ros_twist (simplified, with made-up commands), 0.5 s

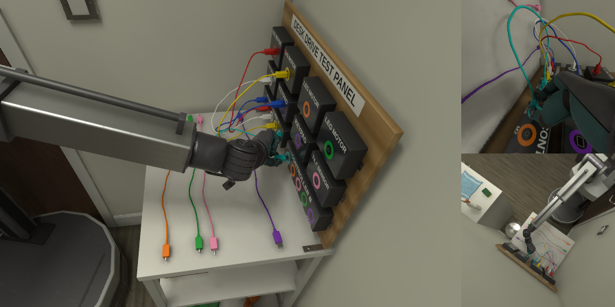R 875 231 89, 71 26 -65, -34 94 1, 0, tips 16 36 121, 16 63 122, 7 33 70, -8 28 64, -17 31 56. Base. Camera 803 -301 644, -8 69 -72, 99 13 2

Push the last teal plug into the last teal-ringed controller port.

twist: {linear: {x: 0.010, y: 0.000, z: 0.001}, angular: {x: -0.05, y: 0.01, z: 0.02}}
gripper: {position: 0.000}
thumb: {thumb_x: 0.006, thumb_y: 0.036, thumb_z: -0.022}
index: {index_x: 0.010, index_y: -0.044, index_z: -0.021}
middle: {middle_x: 0.000, middle_y: 0.000, middle_z: 0.003}
ring: {ring_x: -0.002, ring_y: 0.002, ring_z: 0.000}
little: {little_x: 0.000, little_y: 0.000, little_z: 0.000}
cmd_vel: {linear: {x: 0.000, y: 0.000}, angular: {z: 0.000}}
